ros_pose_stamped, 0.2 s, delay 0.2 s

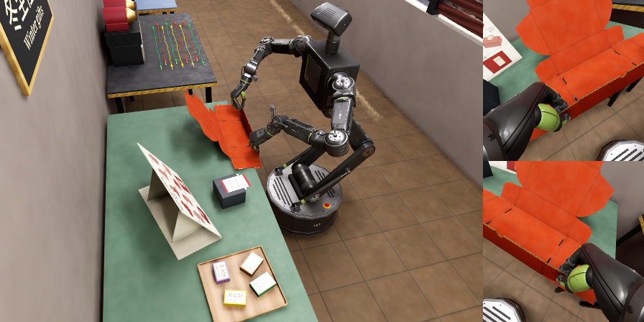R 416 -172 52, -14 29 -95, 99 12 -11, 0, tips 16 38 124, 21 51 126, 4 53 125, -13 51 122, -28 50 110. L 415 149 52, -14 -32 -94, -99 13 10, 0, tips 16 -40 124, 21 -54 125, 3 -53 126, -13 -49 122, -28 -50 109. Base. Camera 867 1430 1198, -20 -70 -68, -97 25 3
right_pose: {position: {x: 0.4163, y: -0.1719, z: 0.0516}, orientation: {x: -0.662, y: -0.732, z: -0.062, w: 0.151}}
right_gripper: {position: 0.0000}
right_thumb: {thumb_x: 0.0155, thumb_y: 0.0381, thumb_z: 0.1244}
right_index: {index_x: 0.0209, index_y: 0.0514, index_z: 0.1258}
right_middle: {middle_x: 0.0037, middle_y: 0.0527, middle_z: 0.1246}
right_ring: {ring_x: -0.0128, ring_y: 0.0513, ring_z: 0.1221}
right_little: {little_x: -0.0277, little_y: 0.0501, little_z: 0.1096}
left_pose: {position: {x: 0.4147, y: 0.1494, z: 0.0523}, orientation: {x: 0.654, y: -0.735, z: 0.076, w: 0.162}}
left_gripper: {position: 0.0000}
left_thumb: {thumb_x: 0.0158, thumb_y: -0.0396, thumb_z: 0.1239}
left_index: {index_x: 0.0212, index_y: -0.0540, index_z: 0.1254}
left_middle: {middle_x: 0.0034, middle_y: -0.0530, middle_z: 0.1255}
left_ring: {ring_x: -0.0127, ring_y: -0.0494, ring_z: 0.1216}
left_little: {little_x: -0.0276, little_y: -0.0501, little_z: 0.1094}
base: {forward: 0.0000, left: 0.0000, turn_left: 0.000}

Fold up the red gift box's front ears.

right_pose: {position: {x: 0.4208, y: -0.1717, z: 0.0513}, orientation: {x: -0.554, y: -0.823, z: -0.062, w: 0.109}}
right_gripper: {position: 0.0002}
right_thumb: {thumb_x: 0.0158, thumb_y: 0.0512, thumb_z: 0.1203}
right_index: {index_x: 0.0207, index_y: 0.0492, index_z: 0.1248}
right_middle: {middle_x: 0.0037, middle_y: 0.0526, middle_z: 0.1246}
right_ring: {ring_x: -0.0128, ring_y: 0.0490, ring_z: 0.1210}
left_pose: {position: {x: 0.4191, y: 0.1485, z: 0.0512}, orientation: {x: 0.546, y: -0.826, z: 0.080, w: 0.114}}
left_gripper: {position: 0.0006}
left_thumb: {thumb_x: 0.0166, thumb_y: -0.0512, thumb_z: 0.1197}
left_index: {index_x: 0.0208, index_y: -0.0485, index_z: 0.1234}
left_middle: {middle_x: 0.0034, middle_y: -0.0524, middle_z: 0.1253}
left_ring: {ring_x: -0.0122, ring_y: -0.0461, ring_z: 0.1204}
left_little: {little_x: -0.0276, little_y: -0.0503, little_z: 0.1087}
base: {forward: 0.0002, left: 0.0000, turn_left: 0.000}
